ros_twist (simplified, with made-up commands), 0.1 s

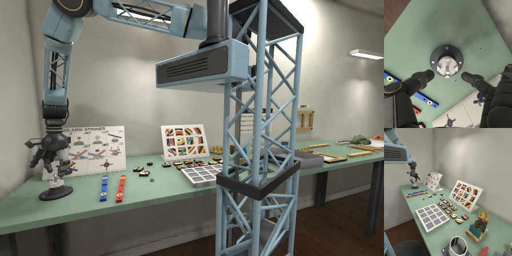R 630 481 101, 2 6 -100, 93 36 4, 60, tips 0 -43 168, 30 125 157, 0 41 170, -30 122 160. Base. Camera -340 553 392, 72 -68 -12, -69 -73 0

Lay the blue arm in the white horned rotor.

twist: {linear: {x: -0.046, y: -0.127, z: 0.023}, angular: {x: 0.00, y: 0.00, z: 0.58}}
gripper: {position: 0.047}
thumb: {thumb_x: 0.000, thumb_y: 0.033, thumb_z: -0.024}
index: {index_x: 0.000, index_y: 0.000, index_z: 0.000}
middle: {middle_x: 0.000, middle_y: -0.034, middle_z: -0.026}
ring: {ring_x: 0.000, ring_y: 0.000, ring_z: 0.000}
cmd_vel: {linear: {x: 0.000, y: 0.000}, angular: {z: 0.00}}
